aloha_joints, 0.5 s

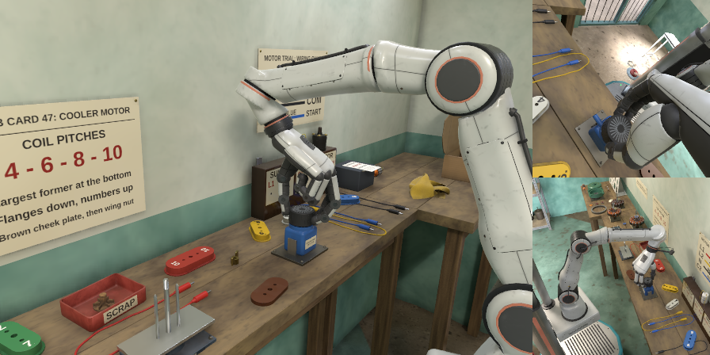R joints 21 17 85 -62 133 104, 475 -230 103, 12 1 -99, -99 -8 -12, 49, tips 22 30 177, 34 101 178, 9 100 178, -14 61 79, -31 59 72. Torso joints 307. Camera 267 637 448, 31 -91 -29, -94 -33 2
[0.375, 0.299, 1.476, -1.085, 2.328, 1.822, 0.36, 0.022, 0.030, 0.177, 0.034, 0.101, 0.178, 0.009, 0.100, 0.178, -0.014, 0.061, 0.079, -0.031, 0.059, 0.072, 0.307]

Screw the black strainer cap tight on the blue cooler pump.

[0.342, 0.247, 1.541, -1.095, 2.204, 1.698, 0.41, 0.021, 0.026, 0.177, 0.034, 0.105, 0.178, 0.009, 0.103, 0.178, -0.014, 0.061, 0.079, -0.030, 0.059, 0.073, 0.307]
